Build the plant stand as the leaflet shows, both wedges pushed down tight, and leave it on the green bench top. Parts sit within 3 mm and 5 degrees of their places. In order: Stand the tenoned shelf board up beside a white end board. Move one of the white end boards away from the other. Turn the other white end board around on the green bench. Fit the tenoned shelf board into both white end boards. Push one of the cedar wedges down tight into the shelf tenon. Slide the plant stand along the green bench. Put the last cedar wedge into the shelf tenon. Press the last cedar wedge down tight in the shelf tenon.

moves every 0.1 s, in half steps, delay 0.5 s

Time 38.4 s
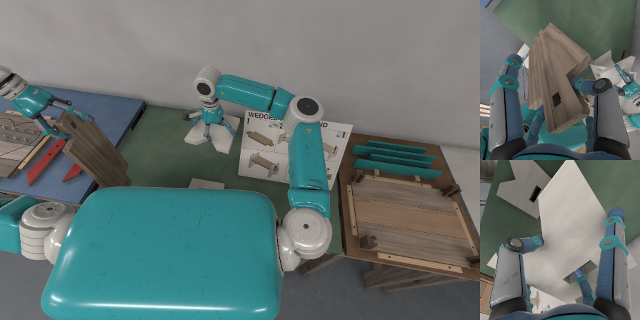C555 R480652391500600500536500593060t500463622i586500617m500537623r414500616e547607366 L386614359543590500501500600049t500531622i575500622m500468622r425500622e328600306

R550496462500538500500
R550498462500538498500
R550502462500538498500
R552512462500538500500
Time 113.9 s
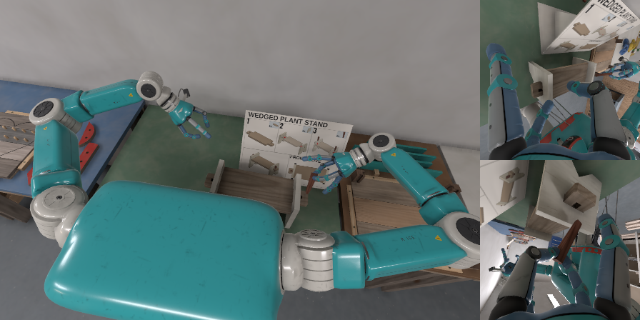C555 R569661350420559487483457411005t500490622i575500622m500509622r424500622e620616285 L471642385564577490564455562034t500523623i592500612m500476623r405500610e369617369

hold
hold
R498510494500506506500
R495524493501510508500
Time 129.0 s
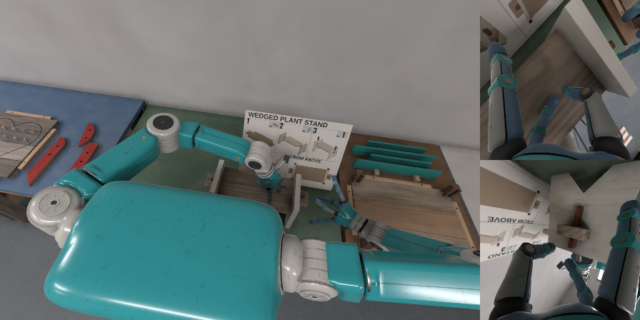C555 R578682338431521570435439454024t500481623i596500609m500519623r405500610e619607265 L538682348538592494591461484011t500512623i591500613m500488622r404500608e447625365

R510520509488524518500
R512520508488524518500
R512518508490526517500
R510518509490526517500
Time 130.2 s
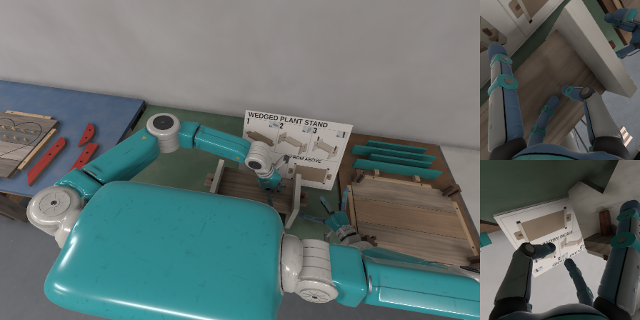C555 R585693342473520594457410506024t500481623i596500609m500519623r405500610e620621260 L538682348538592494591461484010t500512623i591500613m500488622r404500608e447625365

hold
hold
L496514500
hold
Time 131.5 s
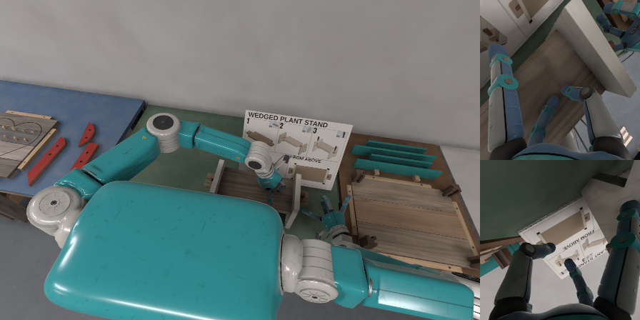C555 R588698345489525596473406521024t500481623i596500609m500519623r405500610e619626259 L538682348538592494591461484010t500512623i591500613m500488622r404500608e447625365

R485502521
R487500521 Lm500463507
R490500517
R491498515
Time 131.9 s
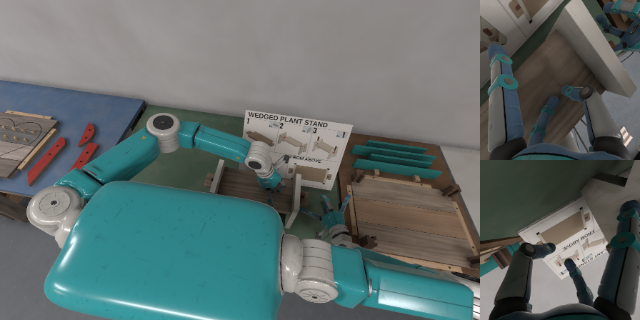C555 R587699346489525596473406521024t500481623i596500609m500519623r405500610e619627259 L538682348538592494591461484011t500512623i591500613m500488622r404500608e447625365

R493494509i501500499
R494490507
R496488506500502504500 L495518498
R495488504499504509500 L495522498
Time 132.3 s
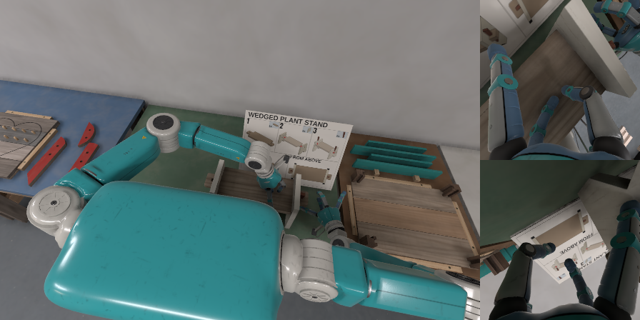C555 R584699349488525596473406521024t500481623i596500609m500519623r405500610e619631259 L538682348538592494591461484011t500512623i591500613m500488622r404500608e447625365

R494490502500504511500 L496524500
R495488504498504512500 L497526499
R495486504499504513500i501500499 L497526499
R495484504500502515500 L497526499
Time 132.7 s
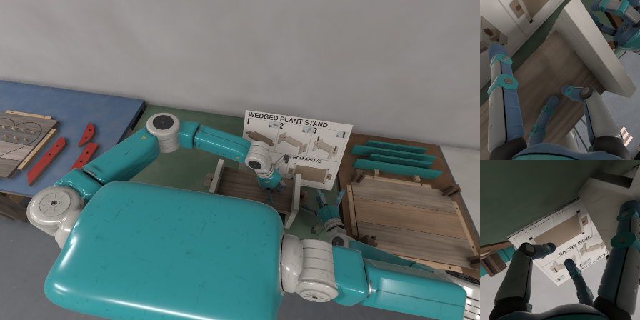C555 R584699350487526596472406521024t500481623i596500609m500519623r405500610e619631260 L538682348538592494591462485011t500512623i591500613m500488623r404500608e447625365

R496482506i503500497
Ri504500497
hold
Ri504500497
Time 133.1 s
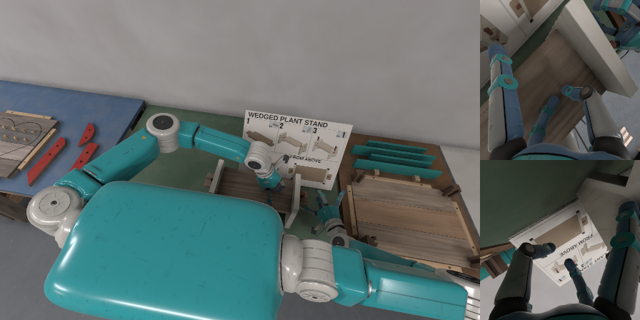C555 R584699350487527595475406523024t500481623i594500610m500519623r405500610e619630260 L538683348538592494591462485010t500512623i591500613m500489621r404500608e447626365

Ri504500496
Ri504500497
R493482505500502515500i502500498
L497528497
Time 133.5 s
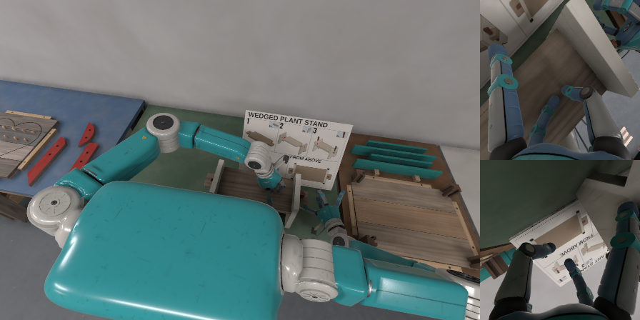C555 R584699350487527595475406523024t500481623i594500610m500519623r405500610e619630260 L538683348538592494591462485009t500512623i591500613m500490621r404500608e447626365

R494480507499504518500i505500495 L497530497
R494478507499504520500i506500494 L498532496
R492474507499502520500i507500494 L498534496
R492472507500502522500i506500494
L498532496m500459510
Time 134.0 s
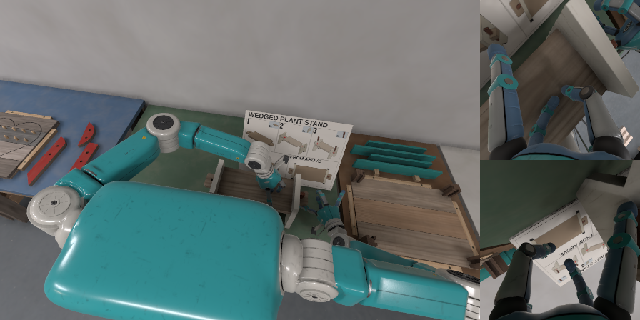C555 R584699350487527595475406523024t500481623i594500611m500519623r405500610e619630260 L538683348538592494591462485009t500512623i591500613m500490621r404500608e447626365

R490472508500502522500i507500494 Lm500458510
Lm500457510
hold
Ri510500491 L500532496
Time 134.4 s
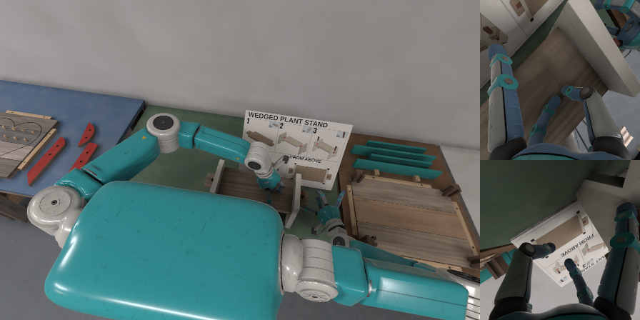C555 R584699350487528595476406525024t500481623i593500611m500519623r405500610e619630260 L537684348538592494591462485007t500512623i591500613m500492619r404500608e447626365

Lm500456511
Ri509500491
Ri509500491 L500532496m500455511
R490472508499502524500i510500490 L500534496
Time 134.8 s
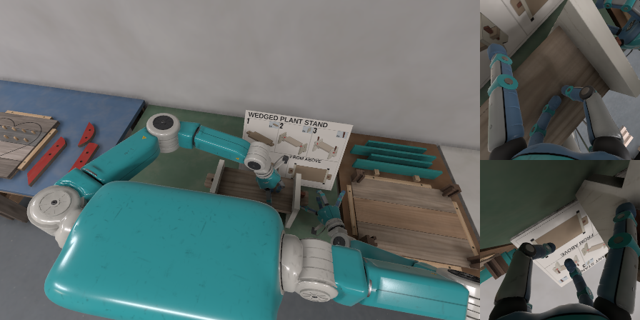C555 R584699350487528595476406524024t500481623i593500612m500519623r405500610e619629260 L537684348538593494591462485006t500512623i592500613m500493618r404500608e446626365

R490470508498502527500 L500538496
R490468508499502529500 L500542496m500454511
R489466509 L500544496m500453511
R487466510501502528500i512500488 L500544496m500451512
R487464510499504530500i513500487 L500546496t500497499i504500496m500480509r501500500
Lt500494497i503500498m500494505r503500502
R500498500500500500500i514500486 L500498500500500500500t500490495i499500500m500501501r505500504
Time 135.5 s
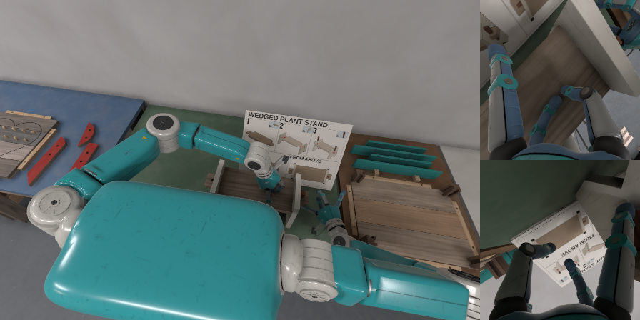C555 R584699350487529595477406525024t500481623i593500612m500519623r405500610e619629260 L537684348538592494591462485004t500512623i592500613m500494618r404500608e446626365

Ri514500485 Lt500490495i497500503m500503500r505500504
Ri511500486 Li495500504r505500504
Ri498500502 Lt500496498i494500504m500505497r505500504
Ri498500502 Li494500504r506500504
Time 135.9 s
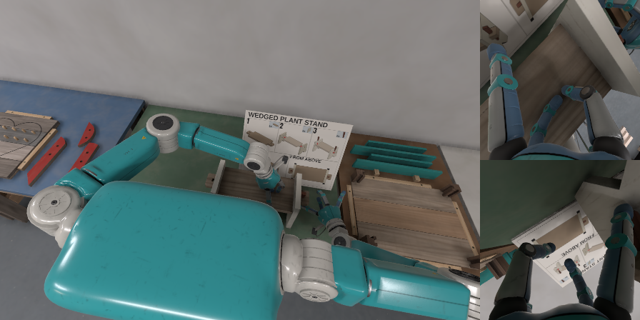C555 R585699349487529595478406526024t500481623i591500613m500519623r405500610e620628260 L537684348538592494591461485003t500513623i592500612m500496616r404500609e446626365

Ri497500503 L499494498t500511504i508500493m500487506r494500495
R505500491i497500504 L500470500i510500493r492500494
R511500480i497500503 L500444500500498500500i510500492
R511496463i496500504 L497436503497490499500t500504501m500493502r496500497
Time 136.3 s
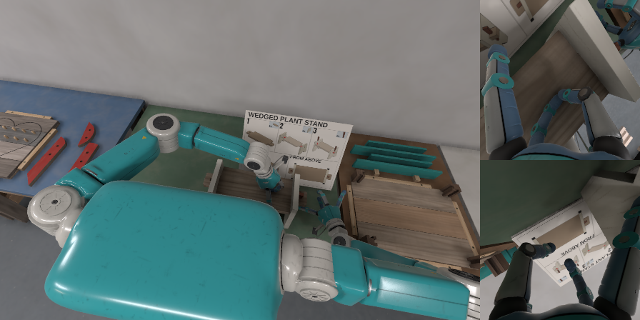C555 R585699349488529595475407525024t500481623i604500601m500519623r405500610e620628260 L537684348538592494591461485000t500506619i590500614m500496617r409500613e446626365

R505488448 L497444508494480500500m500497501
R499466451 L496464512489472500500i503500498m500499500
R498444464i499500501 L495484515487468501500
R497434477 L493492516489468500500i502500498
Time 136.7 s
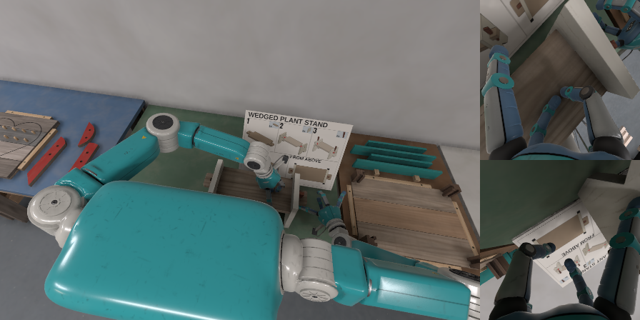C555 R585699349487529595477406526024t500481623i600500605m500519623r405500610e620628260 L537682348538592494591461485010t500513622i592500612m500489621r408500612e446625365

R497436488 L493492516489468500500
R498460494 L495492513489468500500
R499484498 L495492513489466500500
L496494512489466500500
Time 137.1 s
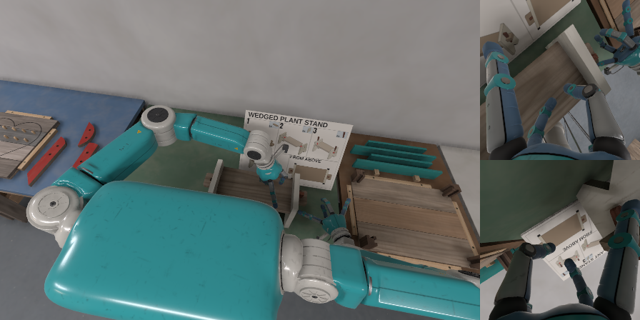C555 R586694339487529595478406526024t500481623i596500609m500519623r405500610e619614260 L537671350539592495592461502020t500517623i595500610m500483623r404500609e444619367

L495492513488468498500
R499498498 L495492515488468498500
L495492515489468500500
L495494513487468501500
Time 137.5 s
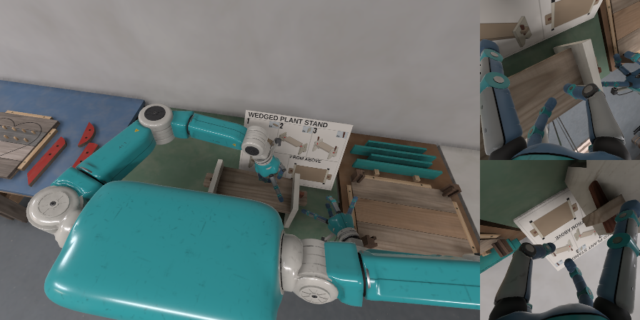C555 R586684337487530595477406526024t500481623i596500609m500519623r405500610e618603264 L536670353540592497589462524020t500517623i596500608m500483623r404500609e443619368

L495492513487466501500
L495492515489466500500
L495492515489468500500
L495492513489468500500
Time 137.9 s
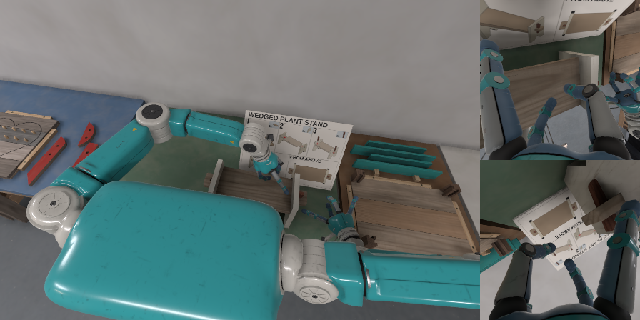C555 R586684336487529595478406526024t500481623i596500609m500519623r405500610e618603264 L535669357541591499578465551020t500517623i596500608m500483623r404500609e441619369

L495492513489468500500
L495492513489468500500
L495494513489468500500
L495494513489468500500
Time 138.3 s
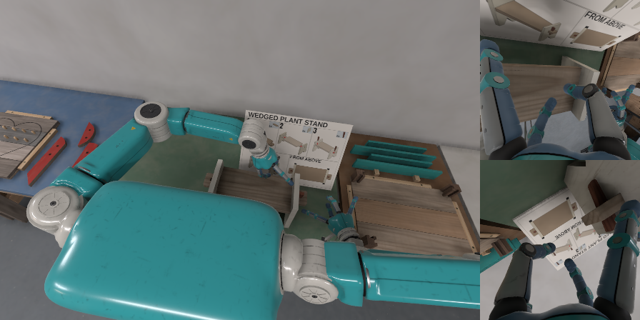C555 R586684336487529595478406526024t500481623i596500609m500519623r405500610e618603264 L534667360541591501563471572020t500517623i596500608m500483623r404500609e440618369

L495492513487466501500
L495492515487466501500
L495492515489468500500
L495492513489468500500
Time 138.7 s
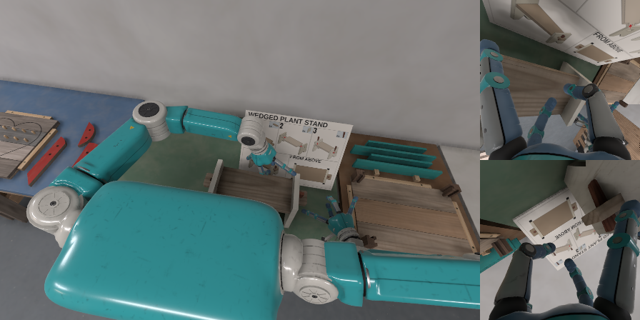C555 R586684336487529595478406526024t500481623i596500609m500519623r405500610e618603264 L533666363540591503546477586020t500517623i596500608m500483623r404500609e439618370

L495492513489468500500
L495492513489468500500
L495492513489468500500
L496492512489470500500
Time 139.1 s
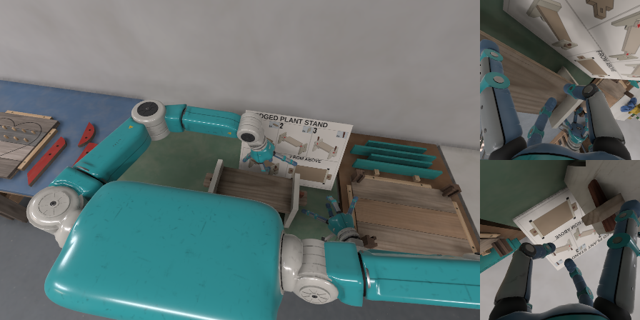C555 R586684336487529595478406526024t500481623i596500609m500519623r405500610e618603264 L532665366539592504523485596020t500517623i596500608m500483623r404500609e438617370

L497494510491474499500
L498496505496486500500
hold
L500496500500500500500
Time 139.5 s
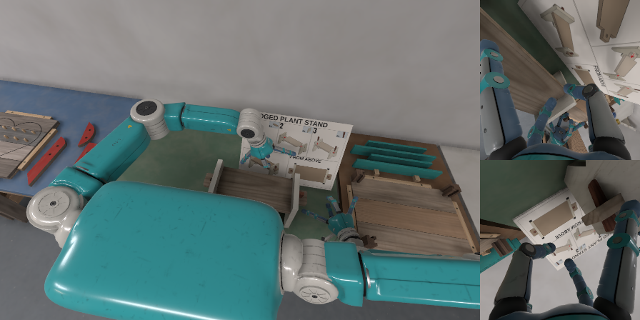C555 R586684336487529595478406526024t500481623i596500609m500519623r405500610e618603264 L530664370538592506497495600020t500517623i596500608m500483623r404500609e438617370

hold
hold
B500500493
L499498498 B499500479
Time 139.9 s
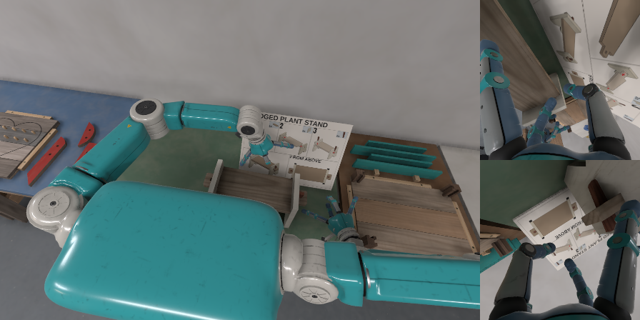C555 R586684336487529595478406526024t500481623i596500609m500519623r405500610e618603264 L530663372537593507482500598020t500517623i596500608m500483623r404500609e438617370

L500498496 B498500461
R501496493 B497499447
L503498496 B497497438
B497496430
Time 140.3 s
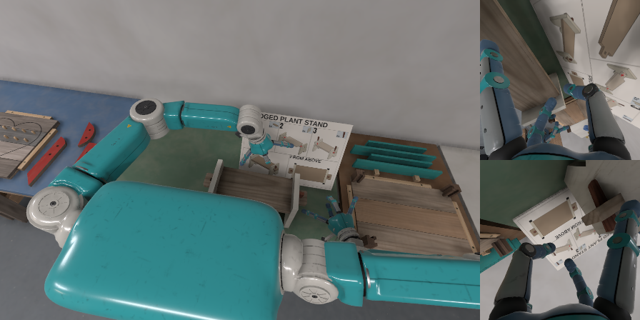C555 R586684336487529595478406526024t500481623i596500609m500519623r405500610e618603264 L530663372537593507482500598020t500517623i596500608m500483623r404500609e438616370

B498495428
R499498498 B498493432
B498491443
B498489454
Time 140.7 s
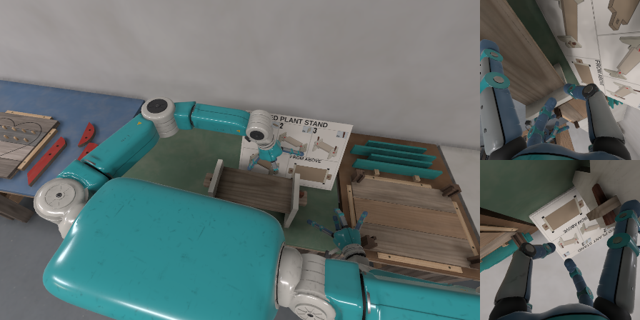C555 R592684319500529596481406529024t500481623i596500609m500519623r405500610e613603243 L541663362537593502495500600020t500517623i596500608m500483623r404500609e449616373

B499488467
B500487483
R500498503 L499498501
hold
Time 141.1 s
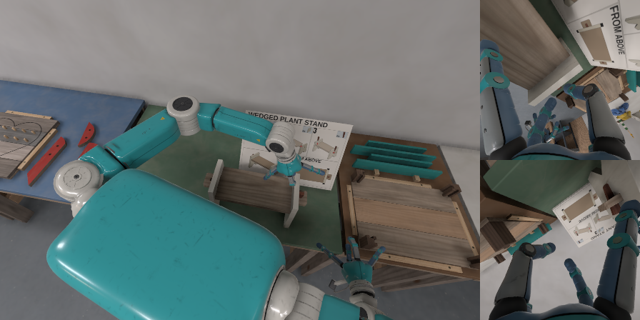C555 R595684298516529594486406531024t500481623i596500609m500519623r405500610e605603222 L553663349537593495512500599020t500517623i596500608m500483623r404500609e463617375

L496496499
hold
L500498500
hold
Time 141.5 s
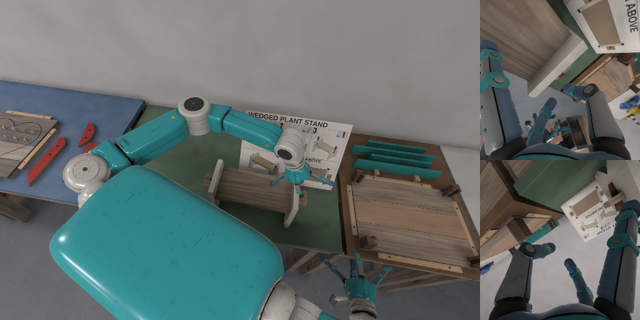C555 R596684288523529593489406533024t500481623i596500609m500519623r405500610e598603210 L557663343537593493519500598020t500517623i596500608m500483623r404500609e470616375

hold
hold
hold
R493502530501494499500 L499516501 B500500500
